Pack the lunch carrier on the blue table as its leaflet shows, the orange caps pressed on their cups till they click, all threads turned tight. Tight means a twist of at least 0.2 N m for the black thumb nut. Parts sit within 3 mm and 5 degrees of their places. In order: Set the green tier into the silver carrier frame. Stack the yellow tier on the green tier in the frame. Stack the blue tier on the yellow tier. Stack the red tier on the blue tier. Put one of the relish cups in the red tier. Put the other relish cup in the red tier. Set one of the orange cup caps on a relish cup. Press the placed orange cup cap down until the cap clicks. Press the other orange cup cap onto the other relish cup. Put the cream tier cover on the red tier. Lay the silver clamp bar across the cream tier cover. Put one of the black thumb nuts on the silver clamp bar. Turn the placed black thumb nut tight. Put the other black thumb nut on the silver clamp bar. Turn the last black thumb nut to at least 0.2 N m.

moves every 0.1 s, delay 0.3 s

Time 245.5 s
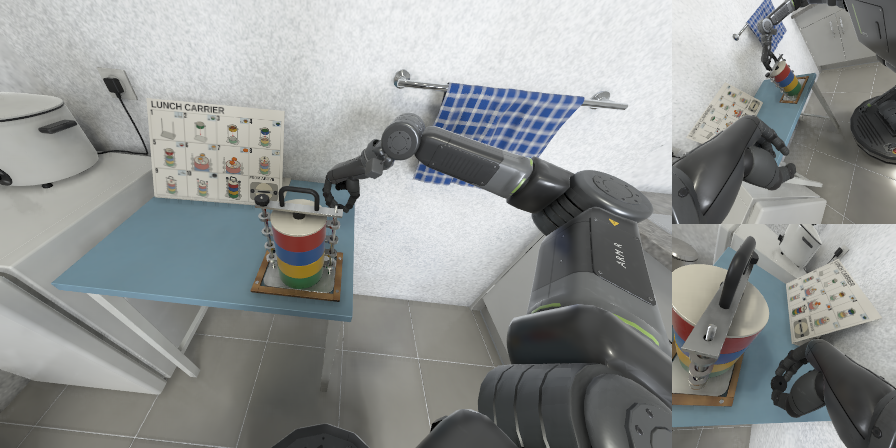C542 R510585362500600501410499543019t515529624i523563626m506562626r490542556l478542551e601545317 L387545253501600500430501428005t515468624i515438626m506457574r490460566l478461559e378538175 E469535

R495458463499515499500
R496461466499514499500e488474502
R496467472499512500500
R498475479500509500500
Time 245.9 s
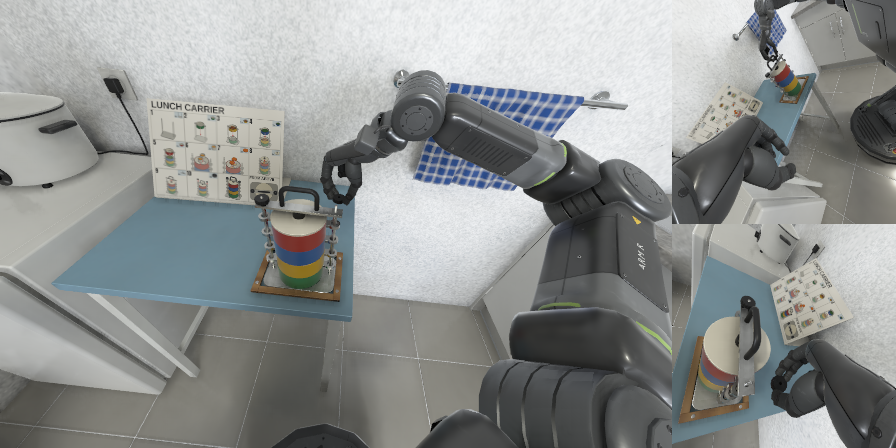C542 R508566346499600501422499563019t515529624i523563626m506562626r490542556l478542551e601540316 L387545253501600500430501428005t515468624i515438626m506457574r490460566l478461559e377538175 E469535

R499486488500505500500
hold
hold
hold
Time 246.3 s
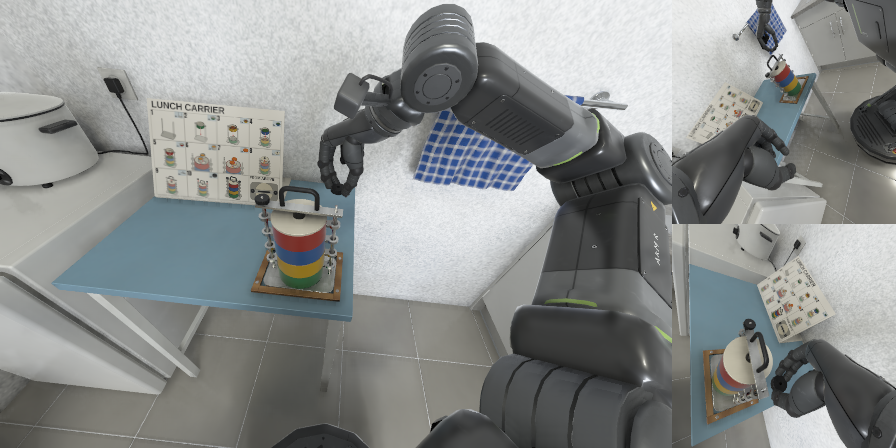C542 R506553335500600501433499575019t515529624i523563626m506562626r490542556l478542551e597532317 L387545253501600500430501428005t515468624i515438626m506457574r490460566l478461559e378538175 E469535

hold
hold
R501507500499500500500
R501514500
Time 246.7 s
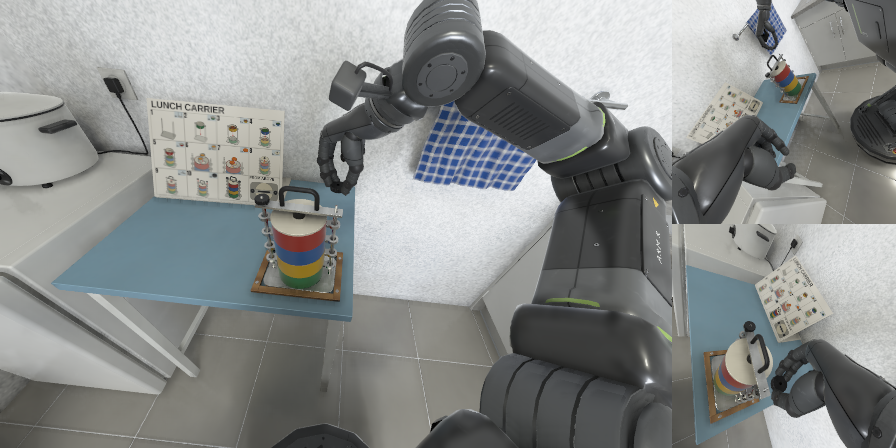C542 R506552334500600501435500576019t515529624i523563626m506562626r490542556l478542551e597531317 L387545253501600500430501428005t515468624i515438626m506457574r490460566l478461559e378538175 E469535

R501516500
R501513500
R501509500
R501507500
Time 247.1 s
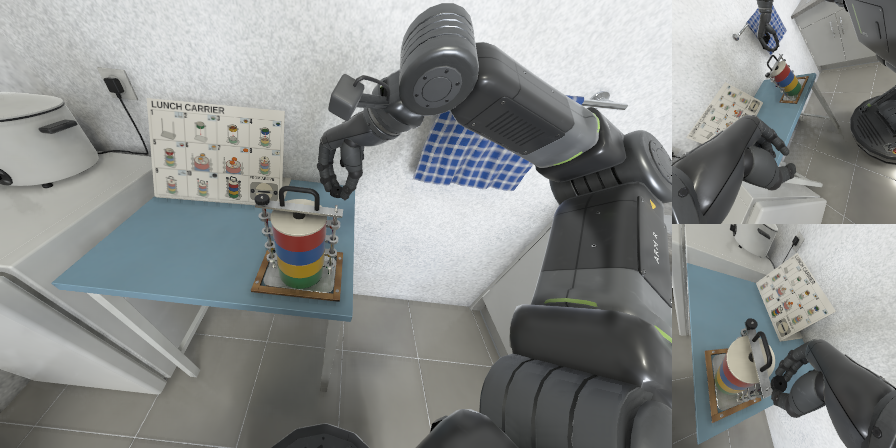C542 R506555334500600500435500576019t515529624i523563626m506562626r490542556l478542551e597532317 L387545253501600500430501428005t515468624i515438626m506457574r490460566l478461559e378538175 E469535

hold
R501501500
hold
hold
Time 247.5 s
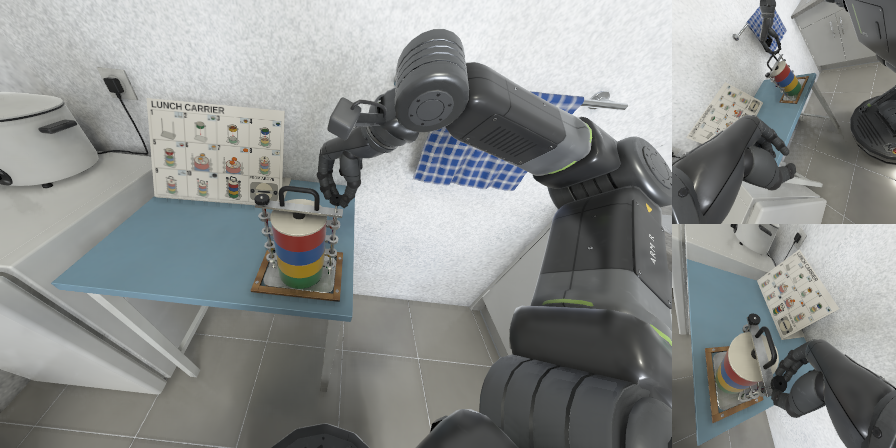C542 R506559334500600500435500576019t515529624i523563626m506562626r490542556l478542551e598534317 L387545253501600500431501428005t515468624i515438626m506457574r490460566l478461559e378538175 E469535

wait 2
R500500500
R500501500
R501502499
R501503499
R501503499
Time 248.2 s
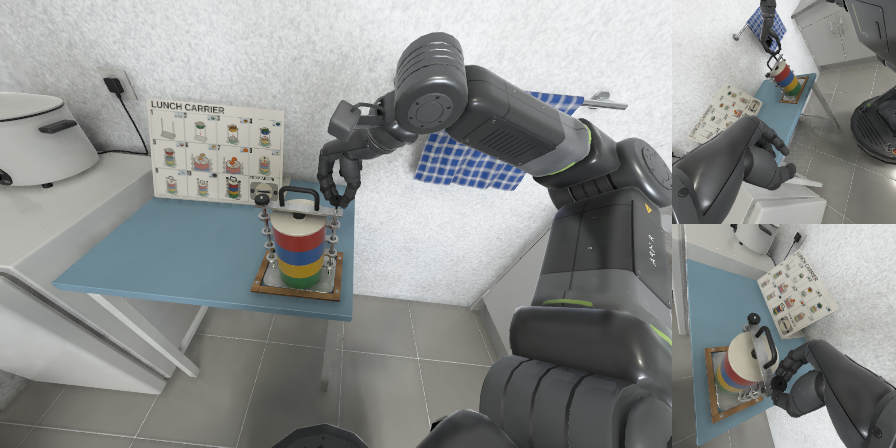C542 R506560335500600500435500576019t515529624i523563626m506562626r490542556l478542551e598534317 L387545253501600500431501428005t515468624i515438626m506457574r490460566l478461559e378538175 E469535

R501502500
R501502500
hold
hold
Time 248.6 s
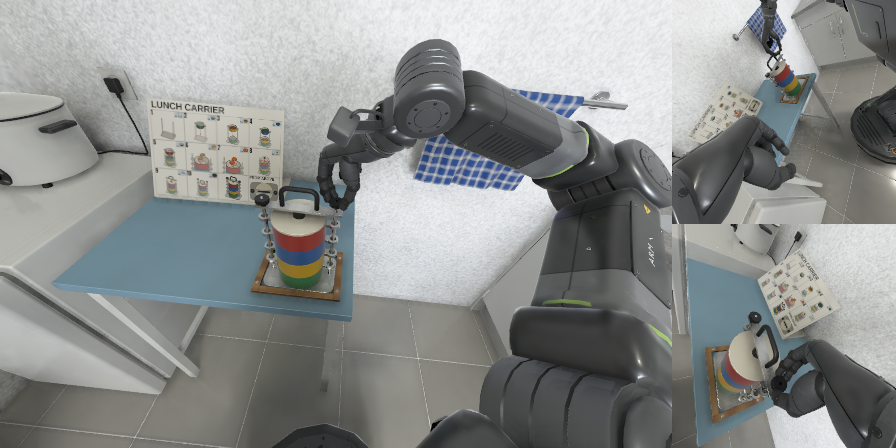C542 R506561335500600500435500576019t515529624i523563626m506562626r490542556l478542551e598535317 L387545253501600500431501428005t515468624i515438626m506457574r490460566l478461559e378538175 E469535

hold
R501501499
R501503499
R501505499
R500505500501501500500
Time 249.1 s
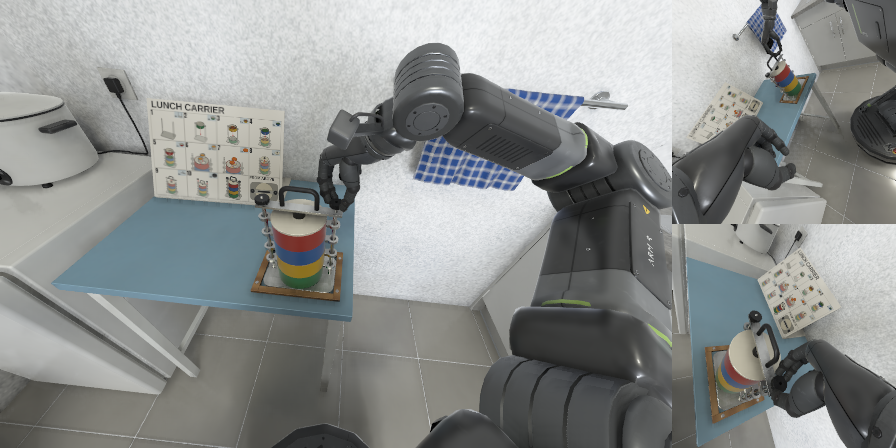C542 R506562335500600500435500576019t515529624i523563626m506562626r490542556l478542551e599535317 L387545253501600500430501428005t515468624i515438626m506457574r490460566l478461559e378538175 E469535

R500503500501506500500
R501500499500512500500
R501500499500517500500
R501500500500518500500
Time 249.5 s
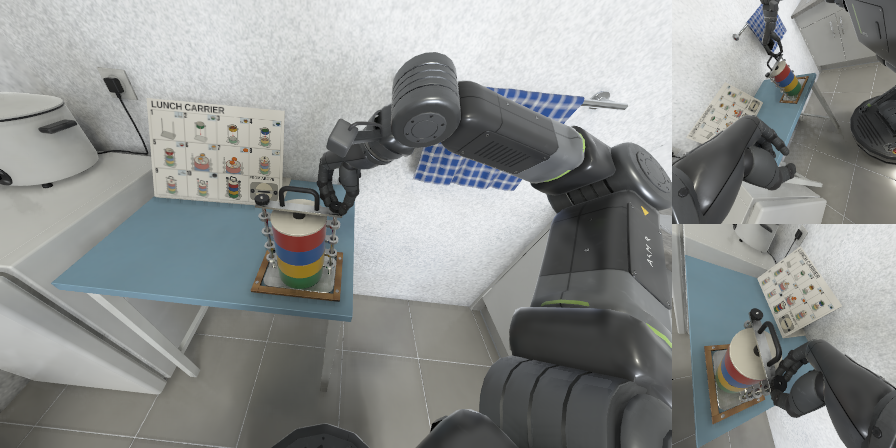C542 R506563335500600500435500576019t515528624i523563626m506562626r490542556l478542551e599536317 L387545253501600500430501428005t515468624i515438626m506457574r490460566l478461559e378538175 E469535

R501500500500513500500
hold
hold
hold
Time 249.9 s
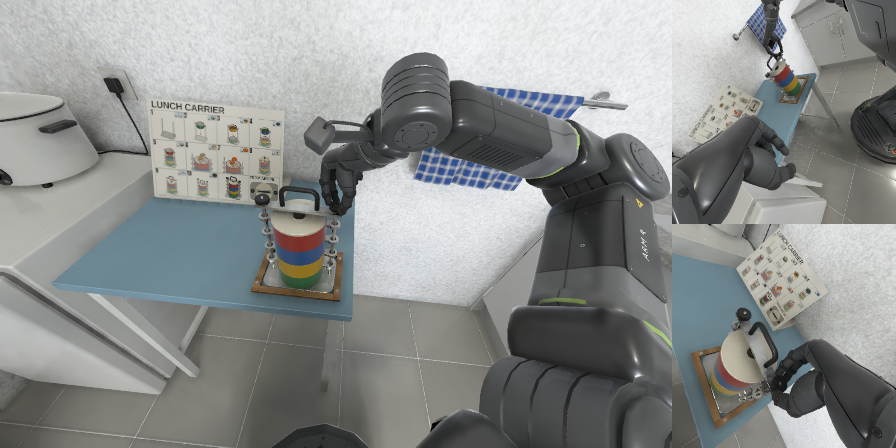C542 R506563335500600501450499587019t514528624i523563626m506562626r490542556l478542551e596534318 L387545253501600500430501428005t515468624i515438626m506457574r490460566l478461559e378538175 E469535

Rt501508498i500496498m499496498
Rt499500500i500499500m500499500
Rt500499500i500501500m500501500
Rt500499500i499502500m501502500
R501500499t500498500i499503500m500502500
Rt500498500i500503500m500503500
Rt500497500i500503500m500504500
Rt500499500i500503500r500500501l500500501
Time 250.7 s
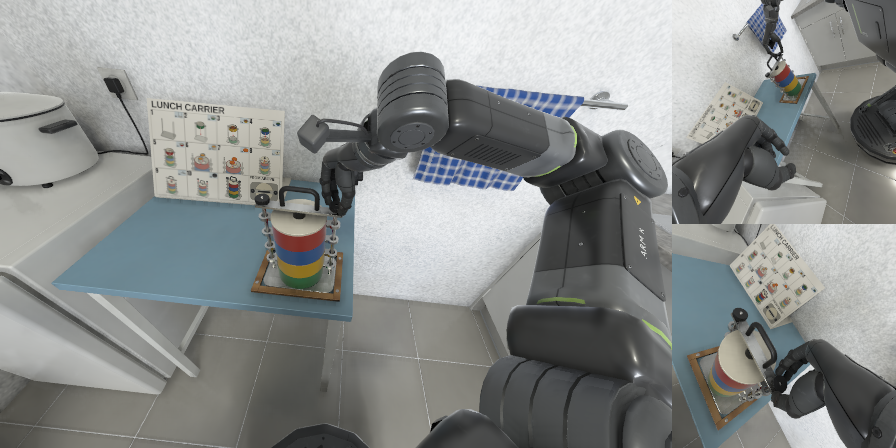C542 R506563335500600500455500589023t514526624i524564626m506564626r490542556l478542551e595533319 L387545253501600500430501428005t515468624i515438626m506457574r490460566l478461559e378538175 E469535

Rt501500500i500502500r500500503l500499504
Rt501501500r500499503l501497504
R501497500r500498506l500499504
R501493500
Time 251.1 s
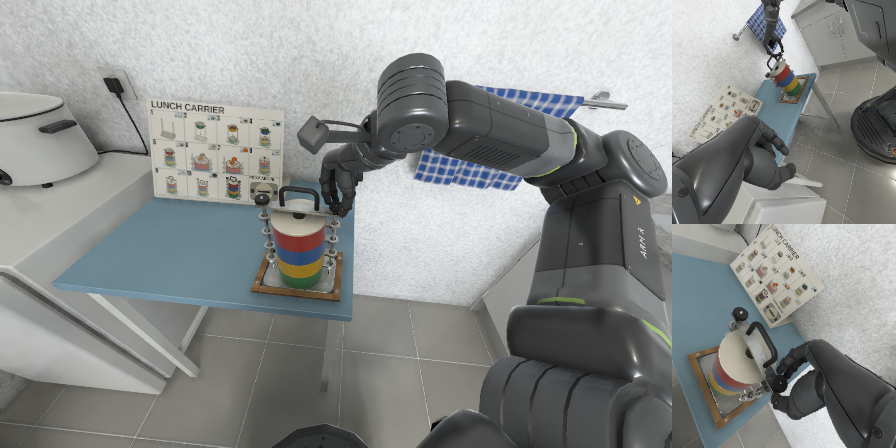C542 R506564335500600500455500589029t514524624i523568626m507568626r490542556l478542551e595533319 L387545253501600500431501428005t515468624i515438626m506457574r490460566l478461559e378538175 E469535

R501489499i500499500r500500504l500500502
R500487499r500500502e498491498
R500490499r500500502l501500502
R501494500r500500502
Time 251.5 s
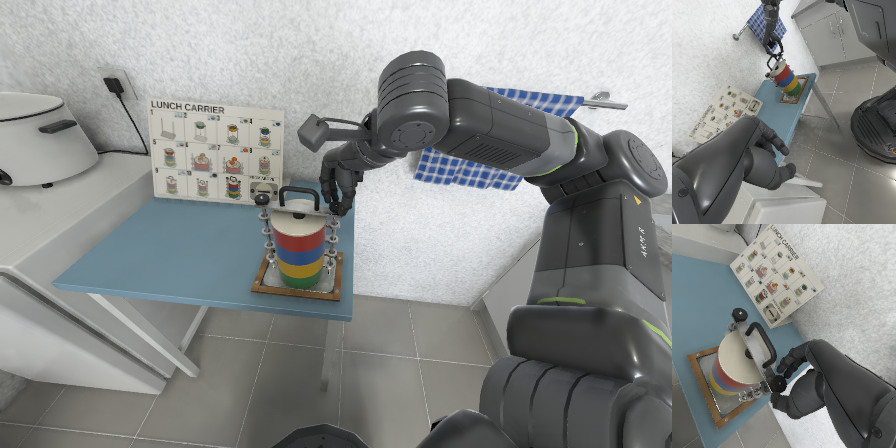C542 R506563335500600500455500589029t515525624i523569626m507568626r490541561l478540555e595533319 L387545253501600500430501428005t515468624i515438626m506457574r490460566l478461559e378538175 E469535

Rr500500502l500500502
hold
R501499499
Rt500503500i500496500m500496500
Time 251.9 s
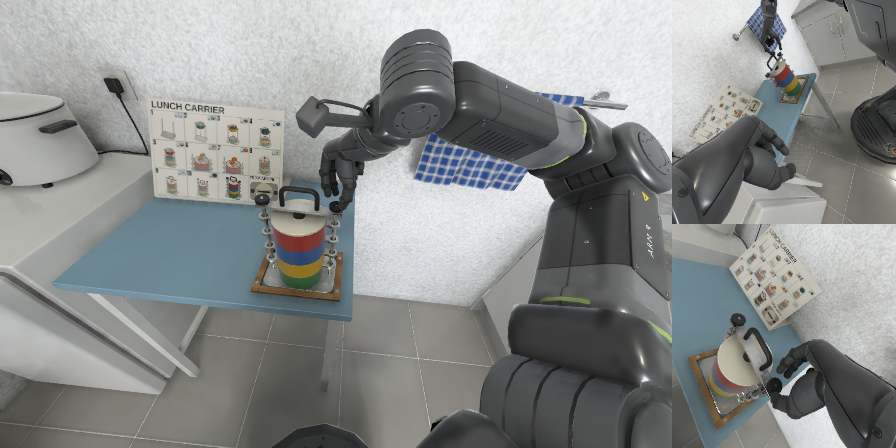C542 R506559335500600500455500589028t515525624i523568626m507568626r490540565l479540558e594530318 L387545253501600500430501428005t515468624i515438626m506457574r490460566l478461559e378538175 E469535

R501500498t500505500i500494500m500494500l501500501
R501502498500498500500i500494500m500494500
R501502498500486500500t500504500i500496499m500495499
R502500499500476500500t500504500
R502499500500479500500t500501500i500498500
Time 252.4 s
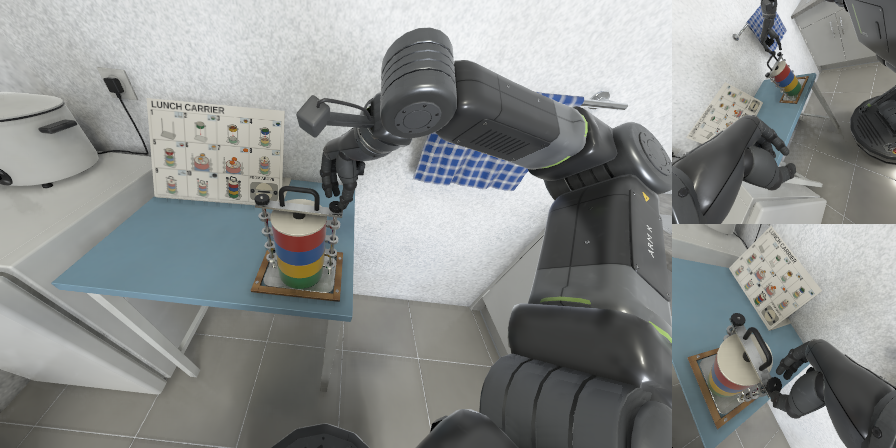C542 R506559334500600500455500589025t515526624i523566626m507566626r490540566l478539559e594530318 L387545253501600500430501428005t515468624i515438626m506457574r490460566l478461559e378538175 E469535

Rt500506498i500496499m500496499r500500498l500500499
Rt500501500i500501500m500499500r500500499l500499500
R500500500t500506498i500499499m500498499r500500499l500500499
R500504500t500499501i500502501m500502501r500500501l500500501
